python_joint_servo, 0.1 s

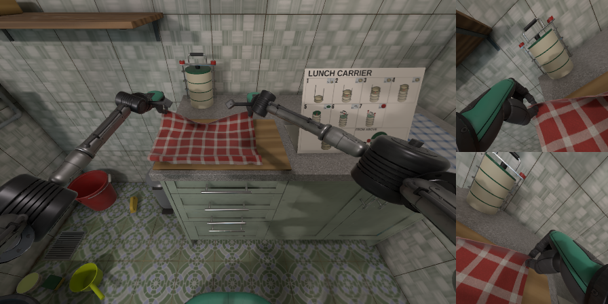R joints 76 19 -76 59 20 -45 62, 755 -94 987, 42 0 -91, 91 -1 42, 0, tips 15 40 125, 16 53 126, 6 45 63, -10 43 56, -22 42 51. L joints 58 29 -37 61 30 -38 19, 759 276 992, 43 -2 -90, -90 1 -43, 0, tips 17 -42 122, 19 -54 124, 6 -45 63, -10 -43 56, -22 -42 51. Torso joints 303. Base. Head 0 40. Camera 115 0 1363, 72 0 -69, 0 -100 0
right.servo_j([1.322, 0.326, -1.324, 1.022, 0.351, -0.785, 1.077])
right.gripper.move(0.000)
right.move_thumb(0.015, 0.040, 0.125)
right.move_index(0.016, 0.053, 0.126)
right.move_middle(0.006, 0.045, 0.063)
right.move_ring(-0.010, 0.043, 0.056)
right.move_little(-0.022, 0.042, 0.051)
left.servo_j([1.014, 0.509, -0.648, 1.058, 0.524, -0.669, 0.338])
left.gripper.move(0.000)
left.move_thumb(0.017, -0.042, 0.122)
left.move_index(0.019, -0.054, 0.124)
left.move_middle(0.006, -0.045, 0.063)
left.move_ring(-0.010, -0.043, 0.056)
left.move_little(-0.022, -0.042, 0.051)
torso.move(0.303)
base.move(0.000, 0.000, 0.000)
head.move(0.002, 0.697)

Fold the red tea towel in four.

right.servo_j([1.322, 0.329, -1.324, 1.030, 0.351, -0.790, 1.077])
right.move_thumb(0.018, 0.063, 0.116)
right.move_index(0.021, 0.029, 0.116)
right.move_middle(0.006, 0.044, 0.063)
right.move_ring(-0.010, 0.042, 0.056)
right.move_little(-0.021, 0.041, 0.052)
left.servo_j([1.011, 0.512, -0.647, 1.066, 0.523, -0.673, 0.341])
left.move_thumb(0.017, -0.056, 0.117)
left.move_index(0.019, -0.040, 0.118)
left.move_middle(0.006, -0.044, 0.063)
left.move_little(-0.021, -0.041, 0.052)
head.move(0.000, 0.697)
